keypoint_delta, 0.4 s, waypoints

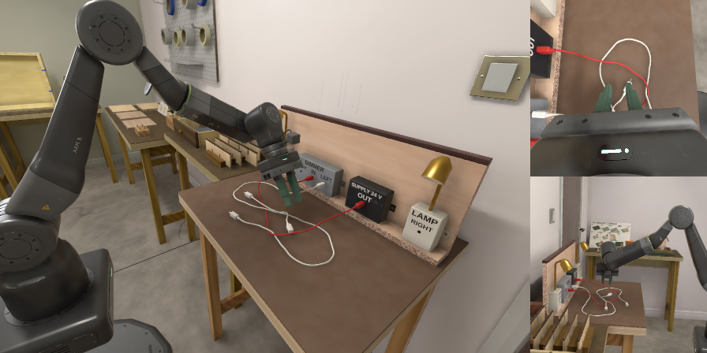R 83 342 560, 37 83 -42, -76 0 -65, 25. Base. Camera 425, 1 44 90, 100 -3 0

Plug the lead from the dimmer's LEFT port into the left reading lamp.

R522528496453501453433501491 B500500500
